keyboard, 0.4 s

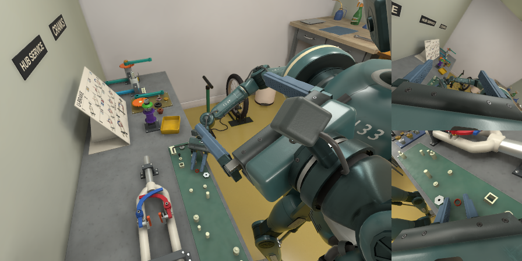R -29 674 575, -25 61 -75, -95 0 31, 31. L 50 160 243, -43 7 90, 82 -38 42, 110. Base. Camera 1518, -3 63 77, 100 5 0

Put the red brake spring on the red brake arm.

R> x17
